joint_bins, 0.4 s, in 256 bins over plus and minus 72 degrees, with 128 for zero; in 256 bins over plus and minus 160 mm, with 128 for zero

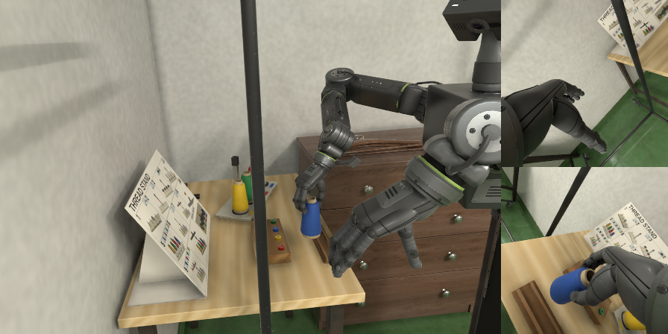R joints 103 43 -116 133 47 -54 73, 424 -65 148, 0 0 -100, 84 54 0, 38, tips 12 13 104, 20 64 105, 5 64 105, -8 34 49, -18 33 44. L joints 52 118 -40 126 101 -56 20, 370 422 317, 0 0 -100, -100 0 0, 81, tips 13 10 103, 18 -89 104, 3 -89 105, -11 -90 102, -24 -88 86. Torso joints 681. Base. Camera 476 829 605, 11 -93 -35, -99 -10 -6

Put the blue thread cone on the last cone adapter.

139 154 121 121 149 139 91 72 128 128 128 128 128 128 128 128 128 128 128 128 128 129 127 128 128 128 128 128 128 128 255 128 128 128 128 128 128 128 128 128 128 128 128 128 128 128 128 128 128 128
